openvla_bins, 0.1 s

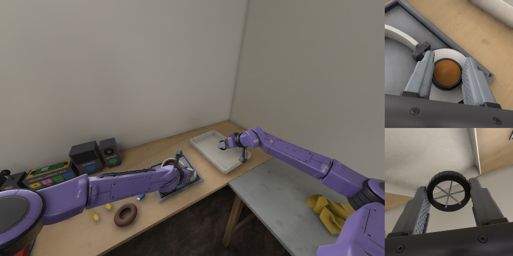R 176 95 718, -41 26 88, -90 5 -43, 54. L -20 220 656, 35 19 92, 89 23 -39, 39. Base. Camera 571, 0 -86 -51

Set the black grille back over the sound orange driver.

128 128 128 128 128 128 133 128 128 128 128 128 128 146 128 128 128
